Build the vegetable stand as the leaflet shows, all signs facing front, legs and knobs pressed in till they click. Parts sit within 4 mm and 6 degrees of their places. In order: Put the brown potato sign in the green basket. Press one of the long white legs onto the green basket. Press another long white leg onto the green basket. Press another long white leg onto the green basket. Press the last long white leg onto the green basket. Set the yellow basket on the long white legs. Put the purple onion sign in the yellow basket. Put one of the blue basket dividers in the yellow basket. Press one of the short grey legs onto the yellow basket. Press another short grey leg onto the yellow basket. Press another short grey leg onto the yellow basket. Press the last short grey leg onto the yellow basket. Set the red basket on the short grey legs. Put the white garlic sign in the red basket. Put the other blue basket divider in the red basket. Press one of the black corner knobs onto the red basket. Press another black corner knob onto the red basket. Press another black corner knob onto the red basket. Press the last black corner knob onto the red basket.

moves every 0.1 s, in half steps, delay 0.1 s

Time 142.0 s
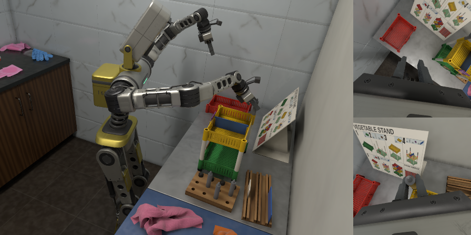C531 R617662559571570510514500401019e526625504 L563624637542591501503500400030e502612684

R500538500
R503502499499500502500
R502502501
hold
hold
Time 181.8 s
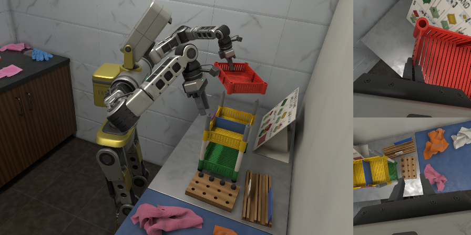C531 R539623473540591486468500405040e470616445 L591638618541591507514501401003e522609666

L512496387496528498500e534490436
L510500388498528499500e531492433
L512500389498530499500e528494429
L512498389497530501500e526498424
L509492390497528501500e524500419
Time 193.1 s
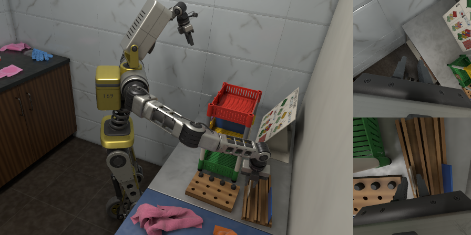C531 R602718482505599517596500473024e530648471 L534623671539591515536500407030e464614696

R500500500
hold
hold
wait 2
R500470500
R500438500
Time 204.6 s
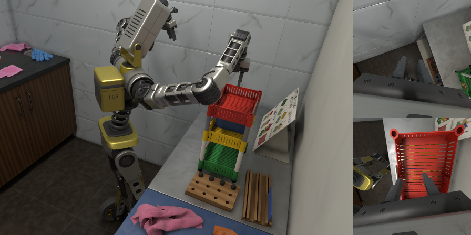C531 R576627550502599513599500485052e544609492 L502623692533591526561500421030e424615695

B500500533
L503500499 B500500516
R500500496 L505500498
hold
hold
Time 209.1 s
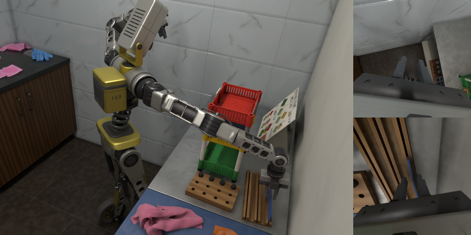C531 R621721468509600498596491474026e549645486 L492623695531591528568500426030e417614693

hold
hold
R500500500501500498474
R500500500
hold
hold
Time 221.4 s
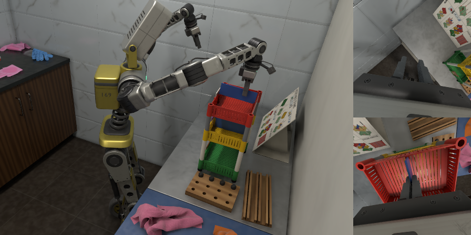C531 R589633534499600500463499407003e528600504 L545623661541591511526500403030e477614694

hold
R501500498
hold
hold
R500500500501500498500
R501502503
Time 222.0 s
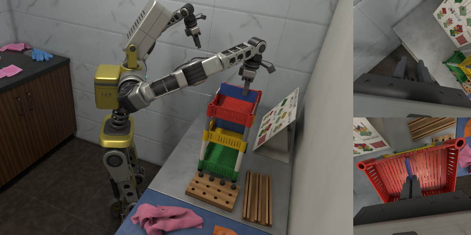C531 R589633534500600500463499407003e528600504 L545623661541591511526500403030e477614694

hold
R503500503
hold
R501500503
hold
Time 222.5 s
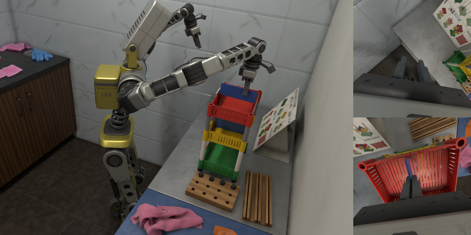C531 R590633535500600500463500407003e528600504 L545623661541591511526500403030e477614694

hold
hold
hold
R499500502
R499502502
R499500502500500500500
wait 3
R501504503
R501510503
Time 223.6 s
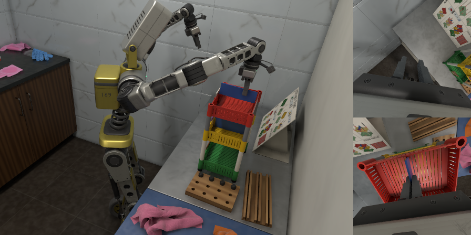C531 R589634535500600499463500407003e528600504 L545623661541591511526500403030e477614694

R500512500
R500512500
R500512500
R500512500
R500512500
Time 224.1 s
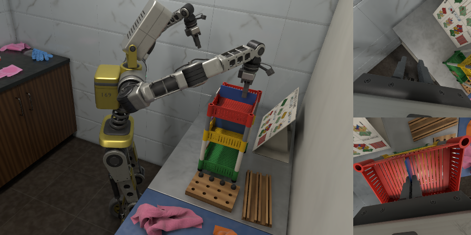C531 R589637535500600500463500407003e528601502 L545623661541591511526500403030e477614694

R500512500
R500512500
R500512500
R500510500
R500510500
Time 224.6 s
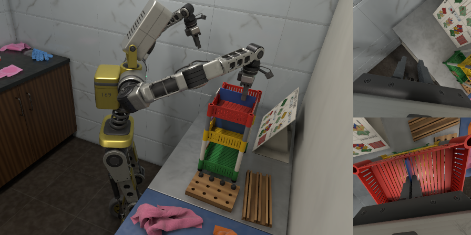C531 R589640535500600500463500407003e528602500 L545623661541591511526500403030e477614694

R500510500
R500510500
R500512500
R500512500
R500510500
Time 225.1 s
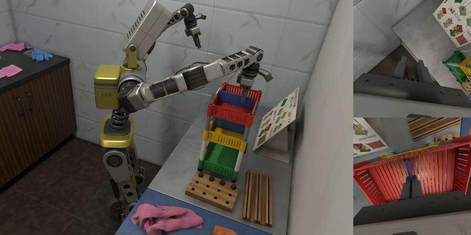C531 R589643535500600500463500407003e529603499 L545623661541591511526500403030e477614694

R500510500
hold
R500500500
hold
hold
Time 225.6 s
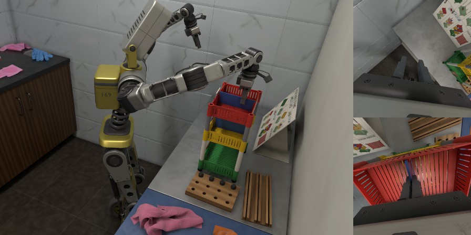C531 R590644535500600500463500407003e529603498 L545623661541591511526500403030e477614694

hold
hold
hold
R500500500500500500523
hold
hold
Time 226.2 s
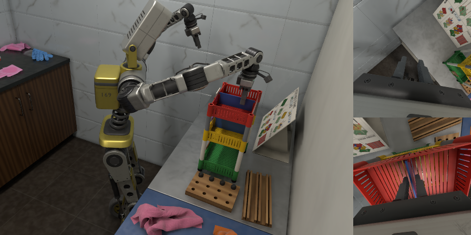C531 R589644535501600500463500407026e529603498 L545623661541591511526500403030e477614694

hold
R500494500
R500472500
R498450499500498500500
R489442491498490495500
R476446480496482489540
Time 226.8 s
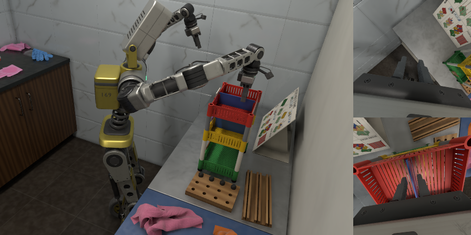C531 R589637535501600500464500407026e527600500 L545623661541591511526500403030e477614694

R461458469497480488540
R457472469498484490540
R473488481499492497510
hold
hold
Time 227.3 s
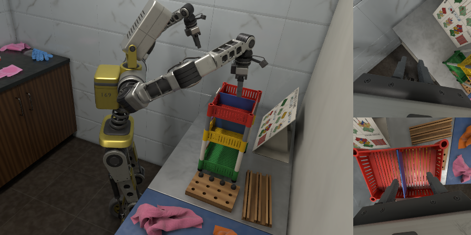C531 R581629528509600498477500403072e521596490 L545623661541591511526500403030e477614694

R499500502500500500500
R498500499
hold
hold
hold
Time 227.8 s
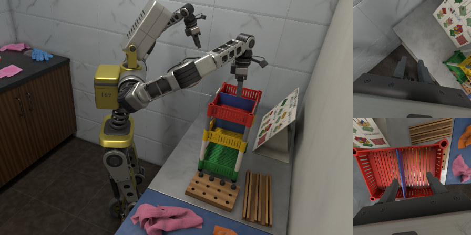C531 R581629529509600498477500403072e520596489 L545623661541591511526500403030e477614694

B500500494
B500500480
L501500498 B500500467
B500500464
R499500497 B500500475
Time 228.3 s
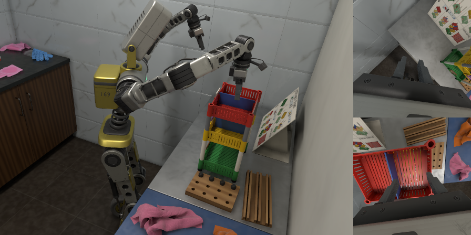C531 R577629518508600497469500405072e514596484 L552623653541591508518500402030e488614691

hold
R500498504
hold
hold
hold
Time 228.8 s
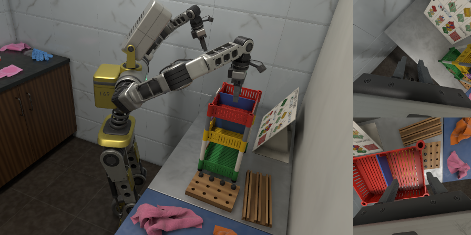C531 R576629516508600497468500405072e512596483 L554623652541591507516500401030e489614690

hold
L499500502
hold
hold
R483482490499496497500
R460468477498490495500
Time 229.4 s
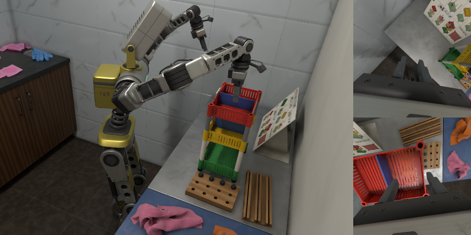C531 R576628516509600497468500405072e511595482 L554623652541591507516500401030e489614690

R436478466497486492500
R422502460498486490500
R417524455498484490500
R417538455497484492500
R420548459499484493500
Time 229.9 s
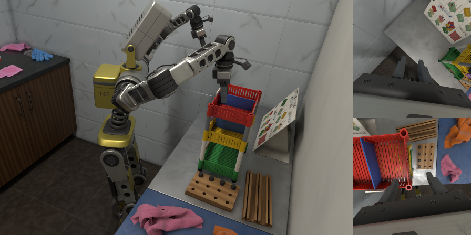C531 R557628505518598497481500402072e494600461 L553623652541591507516500401030e489614690

R425556461500484491500
R434568465500482491500
R447582471500482491500e441570451
R468592483500484491500
R485598493500484491500
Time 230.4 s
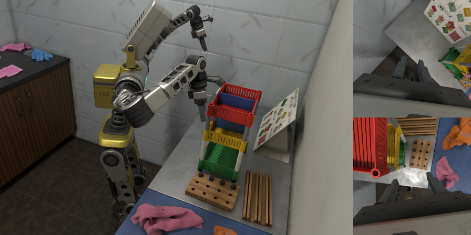C531 R539647496528596500497501400072e477619445 L553623652541591507516500401030e489614690

R502602501500484491500
R513602506500484491500
R522600510500490496500
R527600513501496498500
R529600513
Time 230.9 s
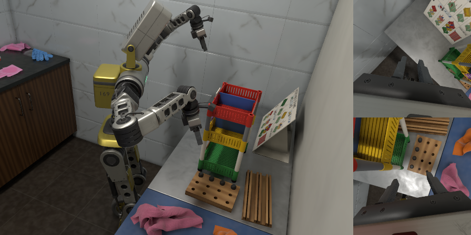C531 R542675497534594503509500400072e476630442 L553623652541591507516500401030e489614690

R527598513
R527598513
R525596512
R518586508
R509572504
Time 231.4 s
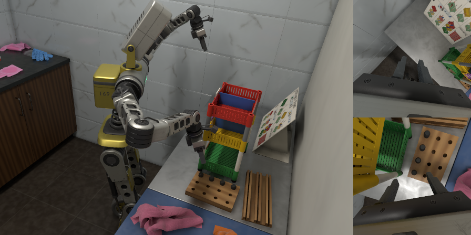C531 R548700500534594504510500400072e485632444 L553623652541591507516500401030e489614690

R504542500
hold
hold
R500498500
hold
hold
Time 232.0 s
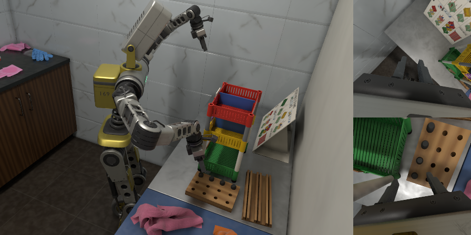C531 R550710501534594504510500400072e488634445 L553623652541591507516500401030e489614690

hold
R501498498
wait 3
R503526499498500499474
R505550498e513524501
R506556496e514532504
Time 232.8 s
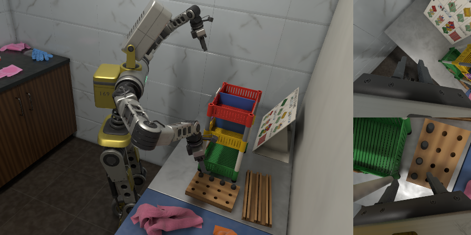C531 R550711500534594503509500400072e489635446 L553623652541591507516500401030e489614690

R504550495
R503538497
R501526498
R500514500
hold
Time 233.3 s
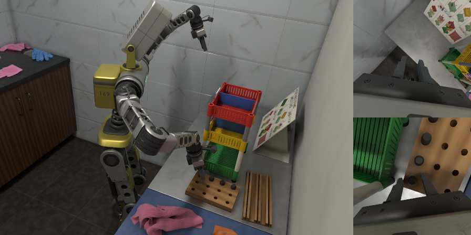C531 R551723500534594503510500400046e492640447 L553623652541591507516500401030e489614690

hold
R500500500500500500460
R500500500500500500460
R500500500500500500460
R500500500500500500490
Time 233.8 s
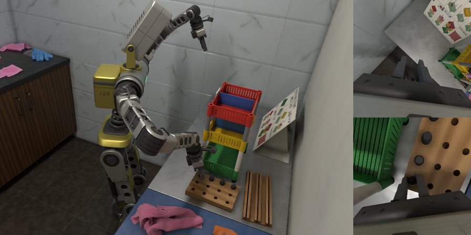C531 R551724500534594503510500400023e493640447 L553623652541591507516500401030e489614690

R500500500500500500490
R500500500500500500490
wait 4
R500472500
R501440498
R503418493
R509408486500502500500
R514402480500504500500
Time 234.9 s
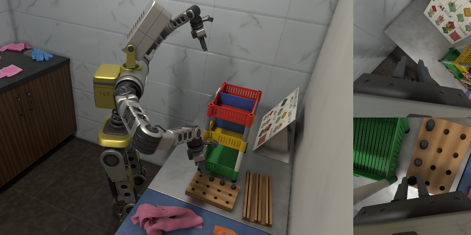C531 R552710499535594503509500400023e487637445 L553623652541591507516500401030e489614690

R520402476500506500500
R527404479500506500500e494472499
R534404485500506500500e508466506
R539404487499506502500
R543406489499506502500
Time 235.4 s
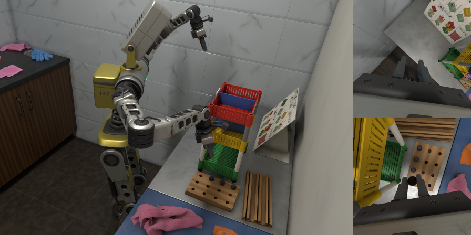C531 R559683493535594501504500400023e486629445 L553623652541591507516500401030e489614690

R545408492500508500500
R545408494500508500500
R546408497500506500500e532458526
R547408498499506497500e534454531
R549408498499508497500e538454537
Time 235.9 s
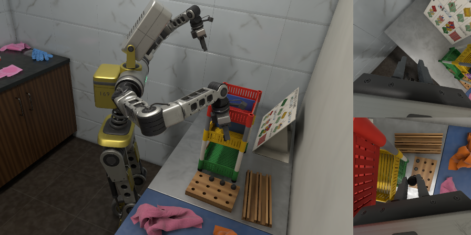C531 R571657492534594499498500400023e495618452 L553623652541591507516500401030e489614690

R549408503500506500500e542456543
R550410510500506500500e545454551
R552414517500508500500e545454560
R552420531498508499500e546452572
R550434540499506497500e545462574
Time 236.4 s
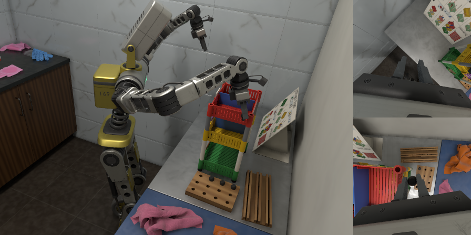C531 R585632494534594497491500400023e508605468 L553623652541591507516500401030e489614690

R535480534501504498500
R520524518500504500500
R509528504
hold
hold
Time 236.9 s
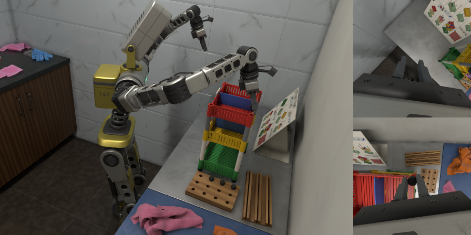C531 R592630501534594496488500401023e512605474 L554623651541591507516500401030e489614690

R500500500
hold
R500506500
R500510500
R500512500498498499500
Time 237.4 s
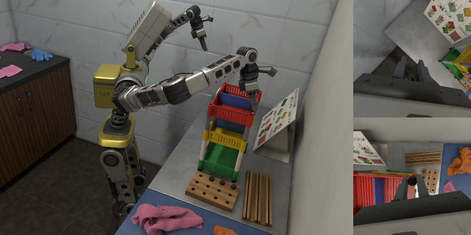C531 R592631501534594496488500401023e512605474 L554623652541591507516500401030e489614690

R500512500
R500512500
R500510500
R500512500
R500512500
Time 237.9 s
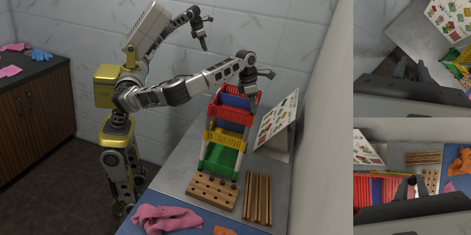C531 R592634501534594495489499401023e512606472 L553623652541591507516500401030e489614690

R500512500
R500512500
R500510500
R500510500
R500512500
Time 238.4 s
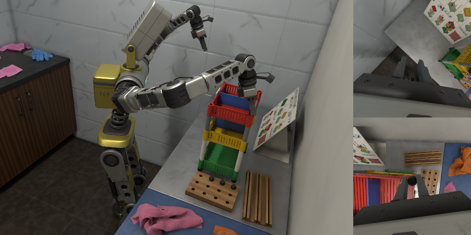C531 R592637501534594495489499401023e512608471 L553623652541591507516500401030e489614690

R500512500
R500516500
R500520500
R500526500501500503500
R502528501
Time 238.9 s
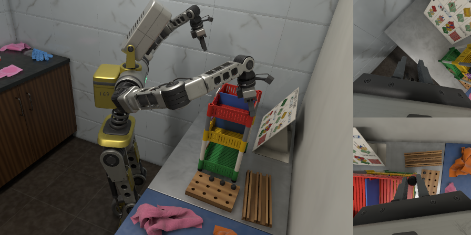C531 R591638501536593496488500401023e511608470 L553623652542591507516500401030e489614690

R502534501
R503502499500500500500
R502502501500500504500
hold
hold
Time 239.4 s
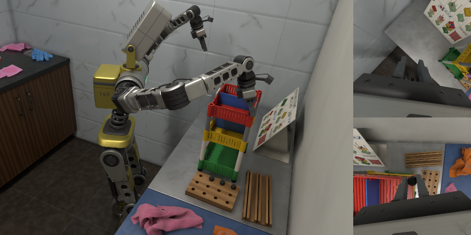C531 R592638501536593496488500401023e512608470 L554623652541591507516500401030e489615690

hold
hold
R500502500499500502524
R499502502
hold
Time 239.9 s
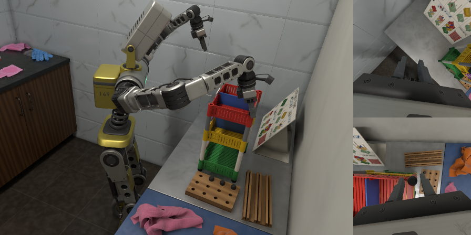C531 R592638501535594495488500401047e512608470 L553623652541591507516500401030e489614690

R500500500
R500498500
R500478500
R496452498
R474450486
R447468471502500501526
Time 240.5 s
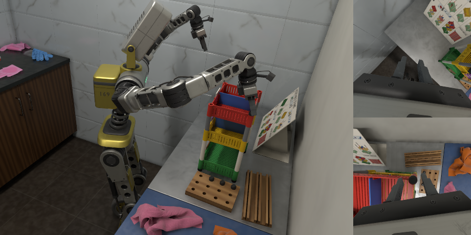C531 R591632501535594495488499401047e511605471 L554623652541591507516500401030e489614690

R440512463502502501500
R446558464
R457584469499502502500
R465592475
R470594479500502500500e466540460
